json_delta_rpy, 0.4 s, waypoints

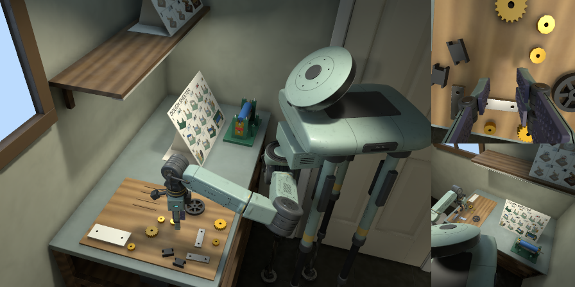R 639 185 99, 0 -1 -100, -16 -99 1, 33. Base. Camera 653 1026 1082, -13 -78 -61, -99 14 3

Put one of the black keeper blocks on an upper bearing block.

{"arm": {"position": {"x": 42.4, "y": 69.4, "z": -16.9}, "rotation": {"roll": 0.6, "pitch": -0.2, "yaw": 12.7}}, "base": {"forward": -0.2, "left": 0.0, "turn_left": 0.0}}
